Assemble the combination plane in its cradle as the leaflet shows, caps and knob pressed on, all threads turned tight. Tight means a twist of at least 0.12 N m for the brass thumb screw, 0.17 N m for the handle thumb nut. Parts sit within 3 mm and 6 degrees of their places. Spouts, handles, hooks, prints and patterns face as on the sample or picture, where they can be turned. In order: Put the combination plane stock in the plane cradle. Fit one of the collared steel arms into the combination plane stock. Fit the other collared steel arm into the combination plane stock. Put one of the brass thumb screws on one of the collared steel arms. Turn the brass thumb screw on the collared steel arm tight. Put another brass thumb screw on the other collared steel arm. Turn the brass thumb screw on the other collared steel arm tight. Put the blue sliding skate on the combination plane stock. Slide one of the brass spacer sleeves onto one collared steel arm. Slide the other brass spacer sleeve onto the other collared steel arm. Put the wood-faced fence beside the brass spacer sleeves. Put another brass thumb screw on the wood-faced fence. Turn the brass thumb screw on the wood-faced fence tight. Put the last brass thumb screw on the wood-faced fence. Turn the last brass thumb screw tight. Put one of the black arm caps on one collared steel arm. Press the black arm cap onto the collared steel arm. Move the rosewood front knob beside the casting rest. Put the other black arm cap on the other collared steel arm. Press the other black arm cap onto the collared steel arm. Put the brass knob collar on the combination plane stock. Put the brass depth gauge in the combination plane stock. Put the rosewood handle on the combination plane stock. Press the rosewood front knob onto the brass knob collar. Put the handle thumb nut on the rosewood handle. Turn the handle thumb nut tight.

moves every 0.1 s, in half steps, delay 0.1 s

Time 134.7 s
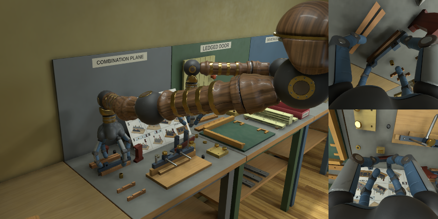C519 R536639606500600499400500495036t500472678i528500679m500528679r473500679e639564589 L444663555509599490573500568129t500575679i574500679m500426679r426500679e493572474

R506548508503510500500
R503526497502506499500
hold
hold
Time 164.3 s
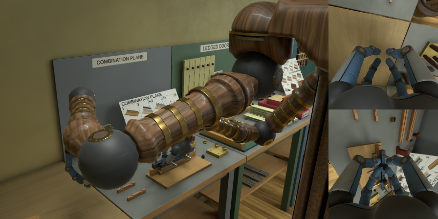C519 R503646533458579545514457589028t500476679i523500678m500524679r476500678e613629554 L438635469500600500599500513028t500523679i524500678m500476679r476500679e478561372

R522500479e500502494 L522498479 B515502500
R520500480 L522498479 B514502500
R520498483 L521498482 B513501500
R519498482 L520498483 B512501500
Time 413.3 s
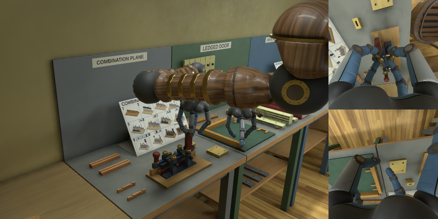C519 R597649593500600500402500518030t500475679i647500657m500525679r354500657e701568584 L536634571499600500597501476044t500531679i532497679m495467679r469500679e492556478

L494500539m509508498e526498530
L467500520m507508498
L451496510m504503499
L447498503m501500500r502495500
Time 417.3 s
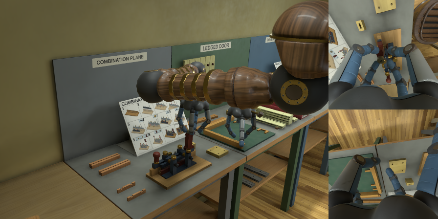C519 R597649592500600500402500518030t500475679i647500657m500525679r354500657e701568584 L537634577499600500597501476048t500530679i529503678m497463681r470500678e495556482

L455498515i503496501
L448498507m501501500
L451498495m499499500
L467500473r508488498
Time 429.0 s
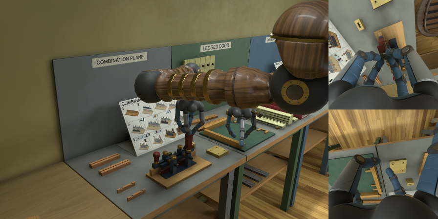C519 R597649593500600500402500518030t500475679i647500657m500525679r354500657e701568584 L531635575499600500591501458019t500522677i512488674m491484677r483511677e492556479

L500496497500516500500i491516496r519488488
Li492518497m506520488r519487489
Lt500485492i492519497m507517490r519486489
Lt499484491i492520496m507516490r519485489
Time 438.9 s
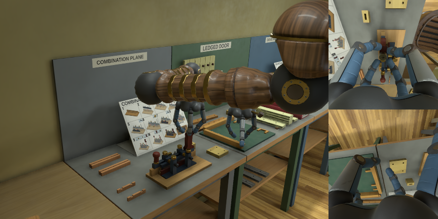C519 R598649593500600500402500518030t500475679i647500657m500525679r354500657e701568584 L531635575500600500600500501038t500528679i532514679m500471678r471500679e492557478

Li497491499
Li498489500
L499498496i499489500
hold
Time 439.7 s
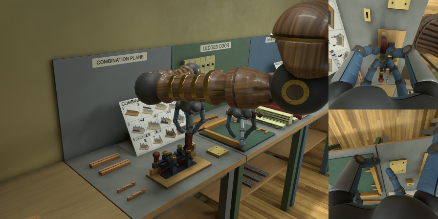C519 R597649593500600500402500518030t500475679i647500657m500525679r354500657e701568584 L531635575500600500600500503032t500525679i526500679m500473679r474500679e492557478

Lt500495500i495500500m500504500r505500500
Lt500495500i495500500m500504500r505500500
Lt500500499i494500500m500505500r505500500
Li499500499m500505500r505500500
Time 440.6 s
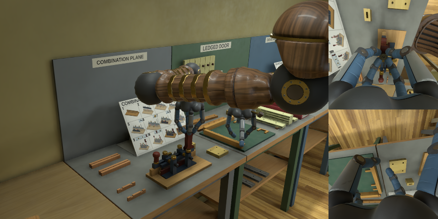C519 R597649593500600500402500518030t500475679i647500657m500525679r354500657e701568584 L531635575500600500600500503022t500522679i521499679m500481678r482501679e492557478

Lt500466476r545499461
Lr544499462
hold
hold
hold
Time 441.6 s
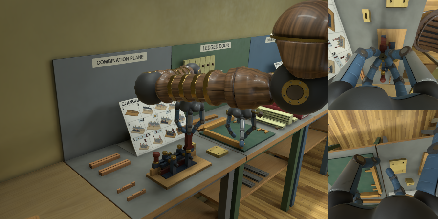C519 R597649593500600500402500518030t500475679i647500657m500525679r354500657e701568584 L531635575499600500600501497019t500520678i521497679m500481678r483502678e492557478

L502498496502514499500
L502498496
Lt500470478i451506460m502545462
L500498497500500497500
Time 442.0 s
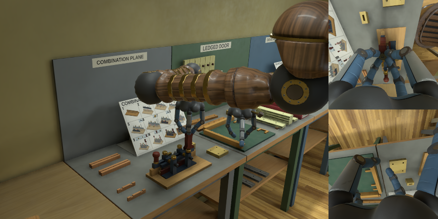C519 R597649593500600500402500518030t500475679i647500657m500525679r354500657e701568584 L531635575498600500599502488018t500519677i520495679m499481678r483503678e492557479

hold
L500498497500502497500
L500498497500512497500i452507460r545496461
L500498497500524497500
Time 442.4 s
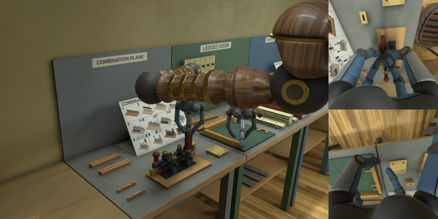C519 R597649593500600500402500518030t500475679i647500657m500525679r354500657e701568584 L531635575498600500599502488018t500519677i520495679m499481678r483503678e492557479

L500498497502530496500e499498498
L500498497502528496500t500471479i452510460m504545462r545493462
L500498497500518497500i452508460m503545462r544495462
hold
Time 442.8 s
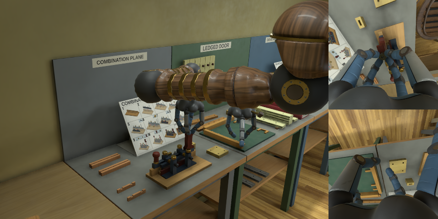C519 R597649593500600500402500518030t500475679i647500657m500525679r354500657e701568584 L531635575499600500595501469017t500518677i519491679m496481678r484506678e492556479

Lt500470479i454510462m505544463r544493462
L500498497t500473482i458511468m506541468r541493467
Lt500478486i465505476m504534476r534495475
Lt500492496i487503493m502513493r513498493
Lt500501500i501500500m500499500r499500500
L500498497t500501500r499500500
Lt500502500i502500500m501498500r498500500
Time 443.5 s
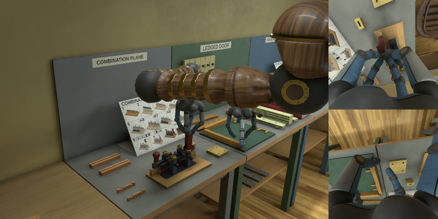C519 R597649593500600500402500518030t500475679i647500657m500525679r354500657e701568584 L531635575499600500594501466019t500520678i519490678m495481678r483506678e492556479

Lt500502499i502500499m501498499r498500499
Lt500506500i507502500m501493500r493499500
Lt500508500i508506500m503492500r491497500
Lt500506501i507507501m503493501r492496501
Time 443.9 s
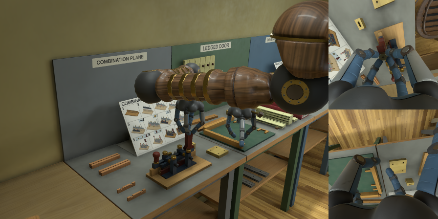C519 R597649593500600500402500518030t500475679i647500657m500525679r354500657e701568584 L531635575500600500594500466026t500523677i522490678m495478678r479506678e492556479

Lt500502501i504506501m503497501r496496501
Lt500500501i502504500
Li501504500m501499500r499498500
Li500504500m501500500
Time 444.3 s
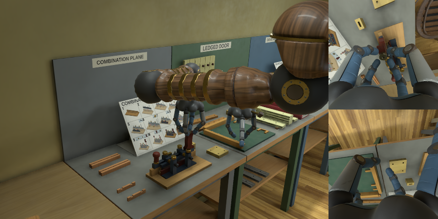C519 R597649593500600500402500518030t500475679i647500657m500525679r354500657e701568584 L531635575500600500594500466038t500529678i529497679m499472679r472501679e492556478

L500496497i500505500
L500496497500496500500
L500496497502480499500
L499496496500458497500i499503500e502508499
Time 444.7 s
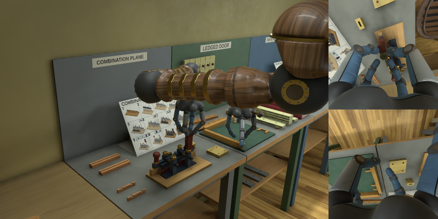C519 R597649593500600500402500518030t500475679i647500657m500525679r354500657e701568584 L531635575500600500595500467038t500529679i530500679m500471679r471500679e492556479

L499496496500434494500
L499498496499418493500i499500500e499516493
L499500496501420492500i500498500
L497498497502430493500i500497500
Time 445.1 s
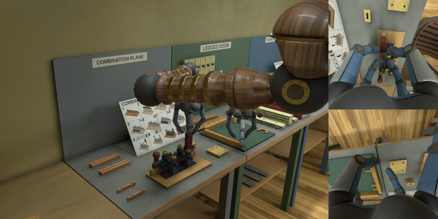C519 R597649593500600500402500518030t500475679i647500657m500525679r354500657e701568584 L531635575504600501599496513038t500529679i529503679m500471679r471500679e491558477

L499500496502454496500
L502500496502480499500e501502502
L500500497500494500500
hold
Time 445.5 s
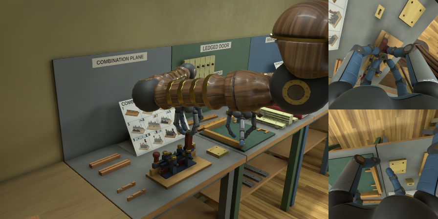C519 R597649593500600500402500518030t500475679i647500657m500525679r354500657e701568584 L531635575506600503587493548038t500529679i529500679m500471679r471500679e490561475

hold
hold
Lt500498500i497500500m500503500r502500500
Lt500496500i495500500m500505500r505500500
Lt500496500i495500500
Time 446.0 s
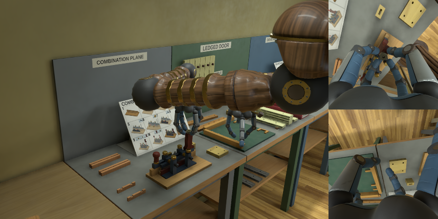C519 R597649593500600500402500518030t500475679i647500657m500525679r354500657e701568584 L531635575506600503587493548036t500527679i528500679m500473679r472500679e490561475

L500500497t500496500i494500500m500505500r505500500
Lt500496500i494500500m500505500r505500500
Lt500496500i494500500m500505500r505500500
Lt500496500i494500499m500505500r505500500
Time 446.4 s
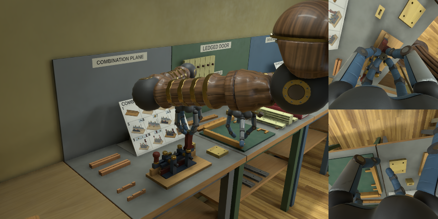C519 R597649593500600500402500518030t500475679i647500657m500525679r354500657e701568584 L531635575506600503587493548025t500523679i521500680m500479679r478500679e490561475

Lt500495500i499500499m500503500r506500500
Lt500496498i491500496m500508496r508500496
Lt500487492i477500487m500522487r521500487
Lt500478485i465500476m500534476r533500476
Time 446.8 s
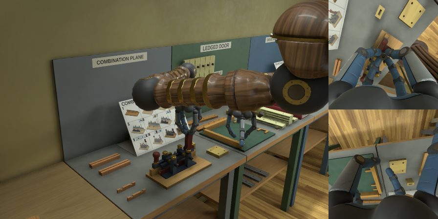C519 R597649593500600500402500518030t500475679i647500657m500525679r354500657e701568584 L531635575506600503587493548021t500520679i520500680m500480679r481500680e490561475

Lt500476484i462500473m500536474r535499474
Li463500474m501535475
Lm501534475
Li464501474
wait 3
L499498496500502500500
L499498496501512502500
L499498496501522502500
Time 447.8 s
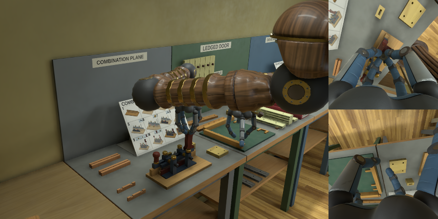C519 R597649593500600500402500518030t500475679i647500657m500525679r354500657e701568584 L531635575506600503587493548018t500519678i518500679m499482678r482501678e490561475

L499498496500530500500
L499498496500532500500m503534476r535497475
L499498496500532500500i465503475m505534475
L500498497500532500500e506494510
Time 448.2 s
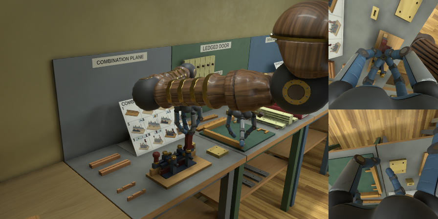C519 R597649593500600500402500518030t500475679i647500657m500525679r354500657e701568584 L531635575507600503594493533018t500519678i518498678m497482678r481502679e490561475

L500498497500520500500i465506475m508534475r535494474
L500498497500508500500i465508475r535492474
hold
Li465510475m510534475r535491475
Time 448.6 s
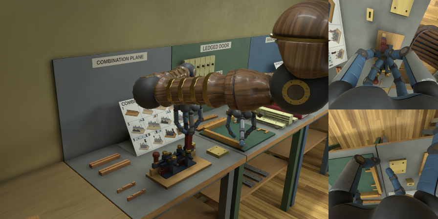C519 R597649593500600500402500518030t500475679i647500657m500525679r354500657e701568584 L531635575506600501598493516018t500519678i518496678m495482678r482504678e491560476

L499498496500504500500
L499498496500516500500i465511475m511534475r535490475
L500498497500524500500
L500498497500518500500t499478486i465512475m513534475r535489475
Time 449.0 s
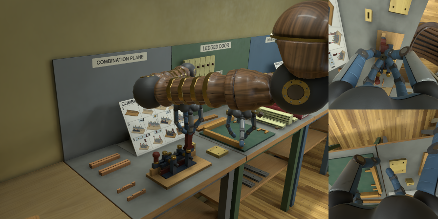C519 R597649593500600500402500518030t500475679i647500657m500525679r354500657e701568584 L531635575506600501599494512018t500519677i518496678m495482678r482504678e491559476

hold
L499498496502504499500t499478486i465514475m515534475r534488475
hold
Lt499477485i464514474m516534475r533495475
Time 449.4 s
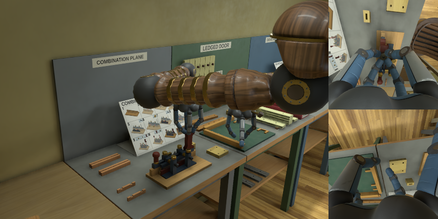C519 R597649593500600500402500518030t500475679i647500657m500525679r354500657e701568584 L531635575507600501600493505018t500519678i518496679m494482678r482497678e491559476

Lt499483489i470507480m509528481r526497483
Lt500494497i490504495m504509495r509499495
Lt500501500i501500500m500499500r499500500
Lt500501500m500498500r499500500
L500500497t500502500i501500500m500498500r499500500
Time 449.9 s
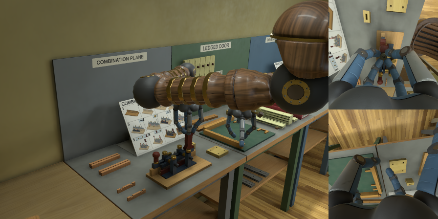C519 R597649593500600500402500518030t500475679i647500657m500525679r354500657e701568584 L531635575507600501600493504021t500521678i520495679m494481678r480498678e491559476

Lt500502500i502501500m500498500r498500500
Lt500506500i507502500m501493500r494500500
Lt500510500i512504499m503490500r489501499
Lt500507500i509504499m504491500r491502500
Lt500503501i505503500m504495501r495502501
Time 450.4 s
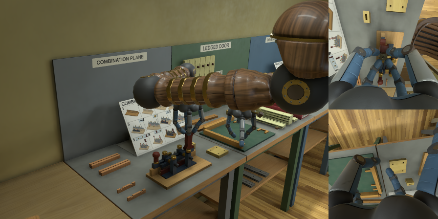C519 R597649593500600500402500518030t500475679i647500657m500525679r354500657e701568584 L531635575507600501600493504030t500525678i524496679m495476678r476498678e491560476

hold
hold
L500496497m501500500
hold
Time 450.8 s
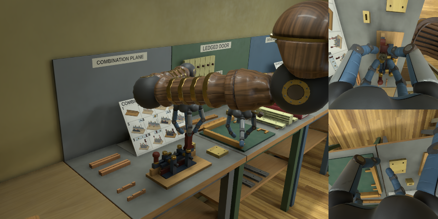C519 R597649593500600500402500518030t500475679i647500657m500525679r354500657e701568584 L531635575507600501600493504042t500530679i531500679m499470679r469500679e491560476

hold
hold
L499486496
L499472496e500482506
L492460491
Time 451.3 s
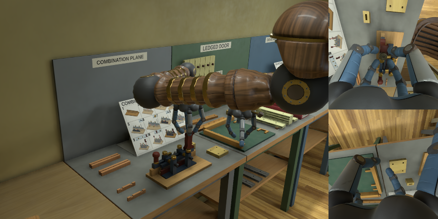C519 R597649593500600500402500518030t500475679i647500657m500525679r354500657e701568584 L531634575507600501600493503042t500530679i531500679m500470679r470500679e491559476

L483454483498500501500
L466454466498500504500
L450456451500500506500e469474463
L444460443500500506500e464474452
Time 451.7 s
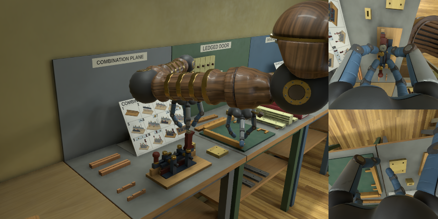C519 R597649593500600500402500518030t500475679i647500657m500525679r354500657e701568584 L527625572505600500600495503042t500530679i531500679m500470679r470500679e487554473

L447462448500500506500e470478455
L461472460498500504500e481484472
L475484474498500504500
L488492489
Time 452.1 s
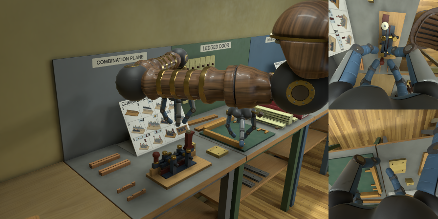C519 R597649592500600500402500518030t500475679i647500657m500525679r354500657e701568584 L516617561501600501600499503041t500530679i531500679m500470679r470500679e480548462

hold
hold
hold
hold
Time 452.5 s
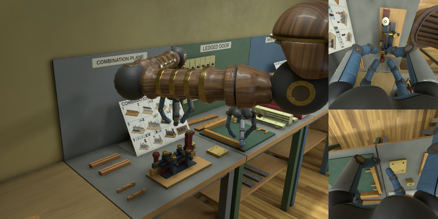C519 R597649593500600500402500518030t500475679i647500657m500525679r354500657e701568584 L514616560500600500600500503041t500530679i531500679m500470679r470500679e479548461

hold
hold
L500498497
hold
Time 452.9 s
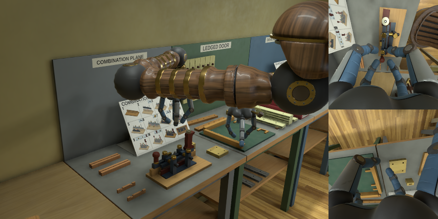C519 R597649593500600500402500518030t500475679i647500657m500525679r354500657e701568584 L514616560500600500600500503041t500530679i531500679m500470679r470500679e479548461

hold
hold
hold
hold
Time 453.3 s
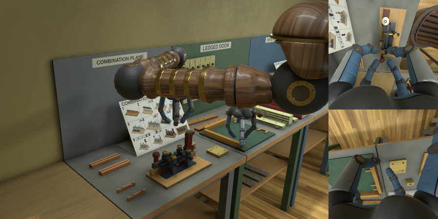C519 R597649593500600500402500518030t500475679i647500657m500525679r354500657e701568584 L514616560500600500600500503041t500530679i531500679m500470679r470500679e479548461

done
